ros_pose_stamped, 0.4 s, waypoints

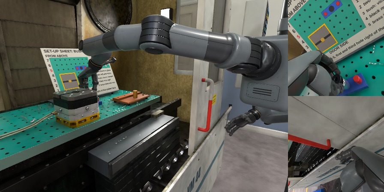R 214 -81 840, -37 92 -8, 78 27 -56, 96, tips 17 -13 122, 29 106 123, 6 107 125, -18 107 121. L 639 561 1030, 0 0 -100, -86 -51 0, 20, tips 18 -29 123, 25 -66 124, 6 -65 124, -14 -43 56. Base. Camera -203 789 1216, 81 -53 -25, -55 -83 -1
right_pose: {position: {x: 0.2141, y: -0.0805, z: 0.8398}, orientation: {x: -0.572, y: -0.460, z: -0.196, w: 0.650}}
right_gripper: {position: 0.0960}
right_thumb: {thumb_x: 0.0169, thumb_y: -0.0127, thumb_z: 0.1219}
right_index: {index_x: 0.0291, index_y: 0.1061, index_z: 0.1235}
right_middle: {middle_x: 0.0056, middle_y: 0.1071, middle_z: 0.1246}
right_ring: {ring_x: -0.0180, ring_y: 0.1069, ring_z: 0.1210}
left_pose: {position: {x: 0.6394, y: 0.5605, z: 1.0297}, orientation: {x: 0.870, y: -0.493, z: -0.002, w: 0.000}}
left_gripper: {position: 0.0202}
left_thumb: {thumb_x: 0.0178, thumb_y: -0.0288, thumb_z: 0.1232}
left_index: {index_x: 0.0252, index_y: -0.0659, index_z: 0.1243}
left_middle: {middle_x: 0.0056, middle_y: -0.0652, middle_z: 0.1242}
left_ring: {ring_x: -0.0135, ring_y: -0.0426, ring_z: 0.0564}
base: {forward: 0.0000, left: 0.0000, turn_left: 0.000}

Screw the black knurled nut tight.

right_pose: {position: {x: 0.2140, y: -0.0804, z: 0.8398}, orientation: {x: -0.572, y: -0.461, z: -0.197, w: 0.650}}
right_thumb: {thumb_x: 0.0168, thumb_y: -0.0127, thumb_z: 0.1219}
right_index: {index_x: 0.0291, index_y: 0.1059, index_z: 0.1235}
right_middle: {middle_x: 0.0056, middle_y: 0.1070, middle_z: 0.1246}
right_ring: {ring_x: -0.0180, ring_y: 0.1068, ring_z: 0.1211}
left_pose: {position: {x: 0.6402, y: 0.5615, z: 1.0308}, orientation: {x: 0.926, y: -0.377, z: -0.002, w: 0.001}}
left_gripper: {position: 0.0218}
left_thumb: {thumb_x: 0.0177, thumb_y: -0.0273, thumb_z: 0.1234}
left_index: {index_x: 0.0252, index_y: -0.0670, index_z: 0.1247}
left_middle: {middle_x: 0.0056, middle_y: -0.0666, middle_z: 0.1243}
left_ring: {ring_x: -0.0136, ring_y: -0.0420, ring_z: 0.0570}
